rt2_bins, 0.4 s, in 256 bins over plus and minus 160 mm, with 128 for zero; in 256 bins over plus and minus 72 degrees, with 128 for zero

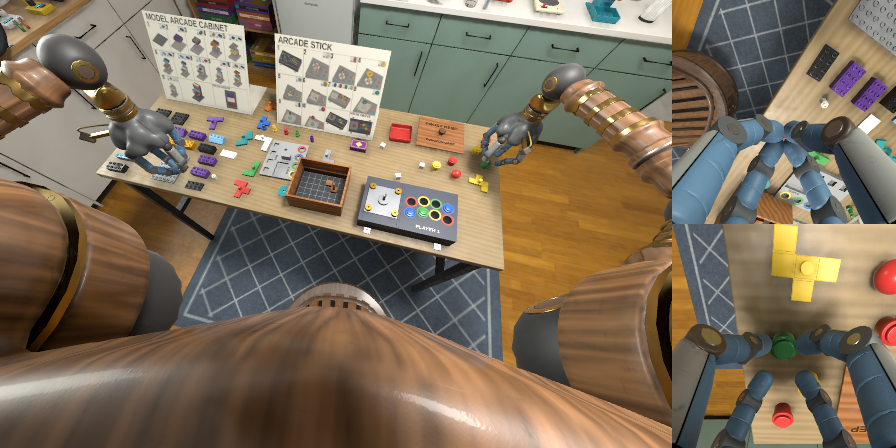R 721 -513 858, 0 0 -100, 80 59 0, 42, tips 0 -31 179, 30 0 179, 0 31 179, -31 0 179. L 455 519 988, 0 0 -100, 35 94 0, 5, tips 0 12 178, 13 0 177, 0 -12 178, -11 0 178. Base. Camera 85 16 1520, 41 4 -91, 11 -99 1

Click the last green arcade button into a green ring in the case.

0 128 128 107 128 128 128 200 128 128 128 128 128 128 128 128 128 128 128 128 128 128 128 128 128 128 255 128 128 128 128 128 128 128 128 128 128 128 128 128 128 128
